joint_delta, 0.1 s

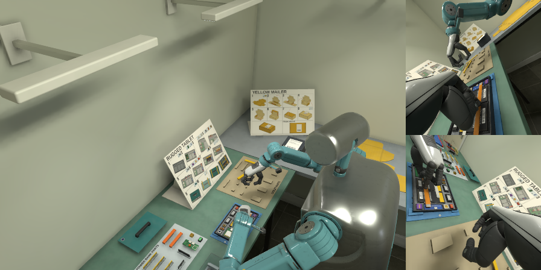R joints 29 40 -25 122 46 -80 8, 459 -191 70, 0 0 -100, 82 58 0, 8, tips 18 30 106, 18 64 108, 7 43 74. L joints 54 39 -78 118 40 -40 17, 399 2 26, 11 -24 -97, -41 87 -26, 0, tips 21 -43 80, 18 -44 123, 6 -43 74. Torso joints 292. Base. Camera 14 922 1145, 46 -70 -55, -84 -54 -2

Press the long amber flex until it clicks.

R501499499499500499500501m500500500 L494498496489497507495500t500499500i500498500m500500500
